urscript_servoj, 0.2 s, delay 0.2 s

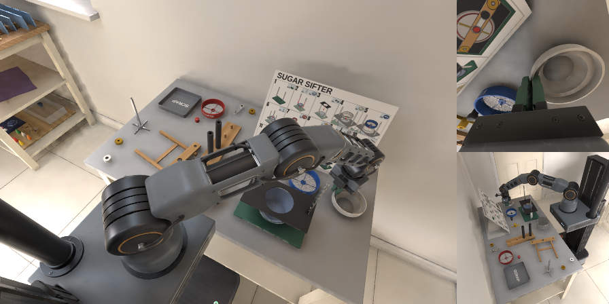R joints 41 71 52 0 57 -11, 517 -405 43, 0 0 -100, -50 -86 0, 5. Torso joints 509. Base. Camera -36 -217 741, 57 25 -78, 45 -89 5
servoj([0.7242, 1.2392, 0.9005, -0.0045, 1.0010, -0.1959])
rq_move(241)
set_torso([0.509])
set_base([0.000, 0.000, 0.0000])

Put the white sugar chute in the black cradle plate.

servoj([0.7072, 1.1244, 1.0218, -0.0043, 0.9946, -0.1353])
rq_move(255)
set_base([0.000, 0.000, -0.0005])
